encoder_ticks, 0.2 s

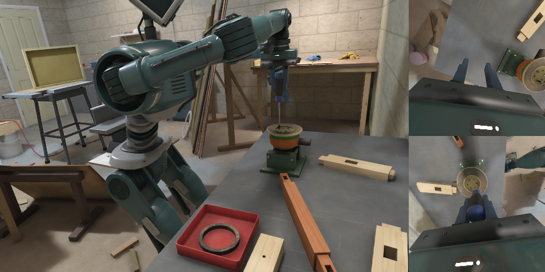R joints 105 0 -87 77 -76 96 -6, 430 80 1046, 0 1 -100, -99 11 0, 28. L joints 88 69 -84 119 77 -83 -130, 451 293 958, 31 0 -95, -2 -100 -1, 38. Torso joints 360. Base. Camera 468 -843 1227, -31 89 -34, 95 29 -10
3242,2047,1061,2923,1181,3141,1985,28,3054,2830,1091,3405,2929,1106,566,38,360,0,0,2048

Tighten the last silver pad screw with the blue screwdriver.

3267,2045,1028,2920,1212,3119,2312,0,3055,2829,1092,3404,2930,1105,566,38,359,0,0,2048
